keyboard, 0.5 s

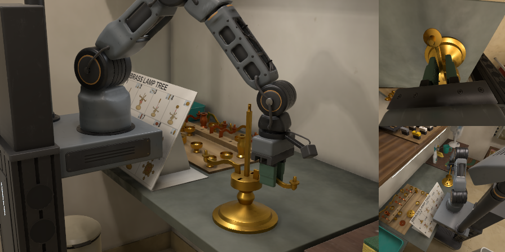R 190 408 988, -1 100 1, -68 0 -73, 18. Base. Camera 533, 0 28 96, 100 -1 0

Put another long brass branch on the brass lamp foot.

> d7 r37 w1 z8
